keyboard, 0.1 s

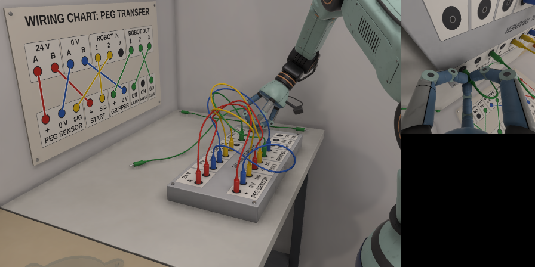R 150 375 1053, -62 75 -22, -68 -66 -31, 8, tips 0 -9 129, 12 5 132, -12 5 132. Base. Camera 436, 0 36 93, 100 1 0

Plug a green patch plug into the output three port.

> i1 l1 x8 index 3 1 2 middle -3 1 2
